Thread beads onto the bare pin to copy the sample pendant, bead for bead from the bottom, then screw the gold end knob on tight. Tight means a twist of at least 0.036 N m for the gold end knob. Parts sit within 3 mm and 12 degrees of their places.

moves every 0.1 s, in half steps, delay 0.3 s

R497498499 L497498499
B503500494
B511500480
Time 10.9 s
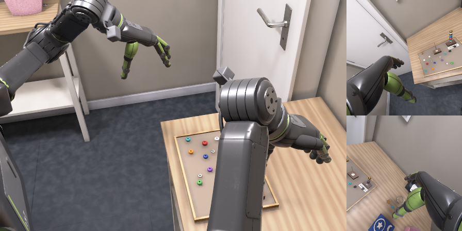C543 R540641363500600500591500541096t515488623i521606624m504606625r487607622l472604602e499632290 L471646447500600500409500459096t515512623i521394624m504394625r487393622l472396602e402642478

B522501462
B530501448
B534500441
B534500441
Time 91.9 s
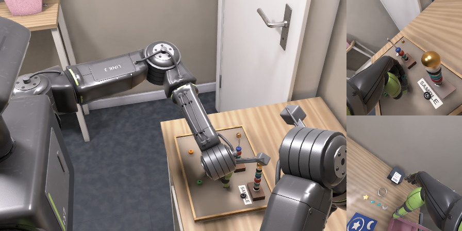C543 R559641331500600500599500517096t515488623i521606624m504606625r487607622l472604602e500632271 L521715412509600500498500400003t517467607i518442608m506457574r490460566l478461559e481642448

L500404504500514500500t501496498i501505498m500500497r500500497e491418509
L504400509500526500500m500500497r500500497l500500498e480422519
L509404513501538502500m500500497r500500497l500500498e471438532
L514410520500546500500m500500497l500500498e463446538
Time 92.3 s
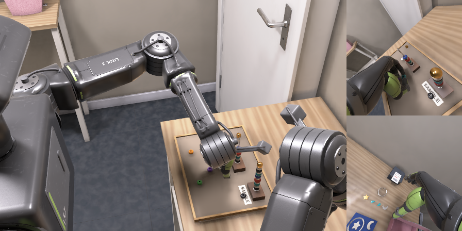C543 R559640331500600500599500517096t515488623i521606624m504606625r487607622l472604602e500632271 L521703412510600499496500400002t518466605i519442607m506456571r490460563l479461557e480635449

L524434531500544500500m500500497r500499497l500499498
L528462538500538500500
L528484535500528500500m500500497l500499498
L522500527500520500500
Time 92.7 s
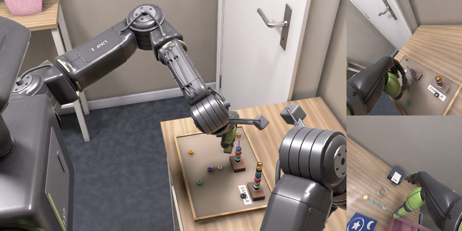C543 R559641331500600500599500517096t515488623i521606624m504606625r487607622l472604602e500632271 L524684415509600497467500406001t518466606i519443608m506456568r490460560l479461555e474620455

L512508516500512500500m500499498r500499499l500499499
L506510508499506498500
hold
L498504501
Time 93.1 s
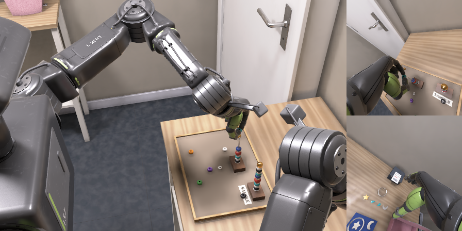C543 R559641331500600500599500517096t515488623i521606624m504606625r487607622l472604602e500632271 L530681422507600495450499414001t518466606i519443608m506456565r490459558l478459553e468619462

L497502499
L497502499
hold
hold
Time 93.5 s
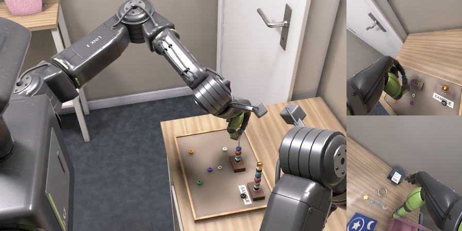C543 R559641331500600500599500517096t515488623i521606624m504606625r487607622l472604602e500632271 L530683422508600495448499414002t518466606i519443608m506455564r490458558l478459552e468620463

hold
L497506499
L497514499t499498499r499499499
L498514501
L498510501
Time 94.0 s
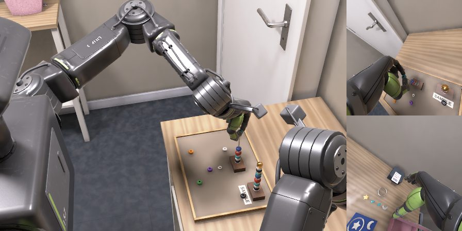C543 R559641331500600500599500517096t515488623i521606624m504606625r487607622l472604602e500632271 L530683422508600495448500414002t518466606i519443608m506455564r490458558l478459552e468620463

L498510501
L497512499
L497516499
L498522501
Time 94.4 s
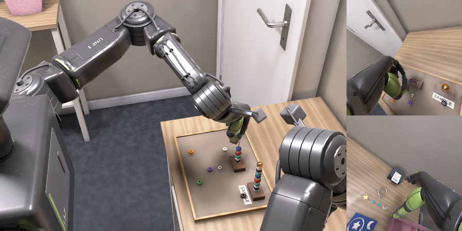C543 R559641331500600500599500517096t515488623i521606624m504606625r487607622l472604602e500632271 L530687422508600495448500414002t518466606i519443608m506455564r489458557l478459552e468622463

L498528501e506508495
L497530499
L497524499
L497516499
